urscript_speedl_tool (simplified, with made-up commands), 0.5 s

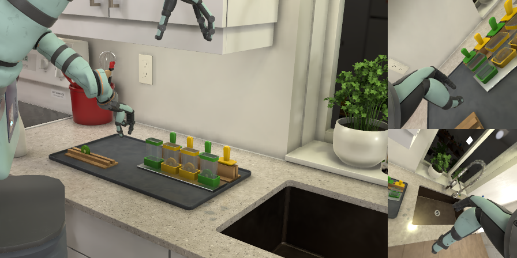R -18 100 963, 0 100 0, 97 0 26, 81, tips 13 -10 103, 18 89 104, 3 90 105. L -201 452 1413, 4 100 4, -59 5 -80, 12, tips 13 -22 104, 13 -56 106, 5 -37 62. Base. Camera 563, 1 29 96, 100 -2 0

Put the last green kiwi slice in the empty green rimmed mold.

right: speedl(in_tool([-0.001, 0.001, 0.000, 0.00, 0.00, 0.00]), a=5)
right: rq_move(0)
right: set_thumb([0.000, 0.000, 0.000])
right: set_index([0.000, 0.000, 0.000])
right: set_middle([0.000, 0.000, 0.000])
left: speedl(in_tool([-0.207, 0.059, 0.052, 0.00, 0.00, -0.01]), a=5)
left: rq_move(215)
left: set_thumb([0.000, 0.000, 0.000])
left: set_index([0.000, 0.000, 0.000])
left: set_middle([0.000, 0.000, 0.000])
set_base([0.000, 0.000, 0.000])
